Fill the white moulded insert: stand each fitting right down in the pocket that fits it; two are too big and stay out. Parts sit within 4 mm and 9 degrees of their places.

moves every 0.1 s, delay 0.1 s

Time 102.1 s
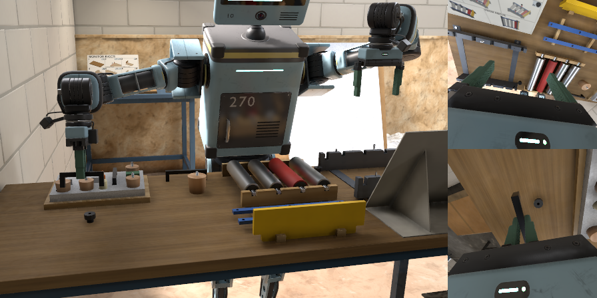C516 R408600521503598480484520597011e398556605 L609552567500600500402500480110e649519629

R479497560506498501500
R480500561506498501500
R480501560506498501500
R480501561506499500500
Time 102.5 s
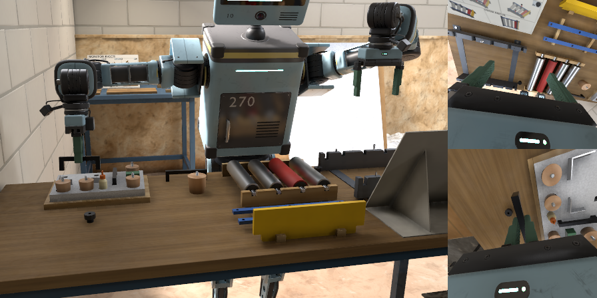C516 R399598547501599487481513597011e386546627 L609552567500600500402500480110e649519629

R480501561506499500500e493469550
R479504560506498500500e498471547
R480509559506498500500e502472544
R482518552505499501500e504478536
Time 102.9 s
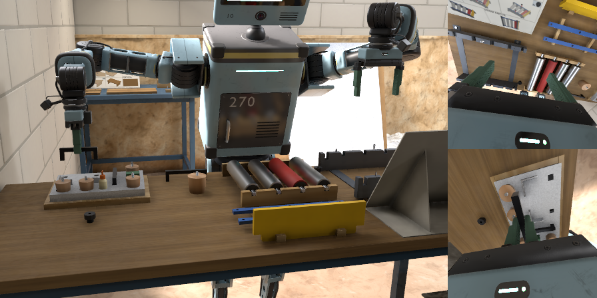C516 R390599573501600496479504598011e382532649 L609552567500600500402500480110e649519629

R485526542503500500500
R490531528502500500500
R495531515
R498524505
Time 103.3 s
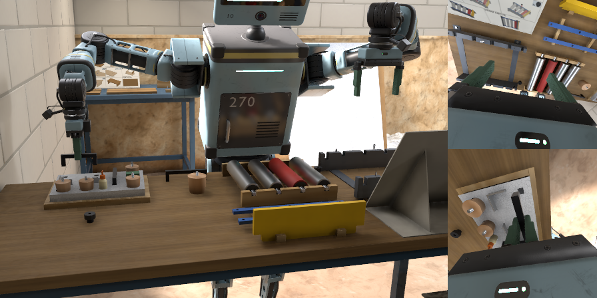C516 R385611589500600500479500598011e384525660 L609552567500600500402500480110e649519629

R499516501
R500508500
hold
hold
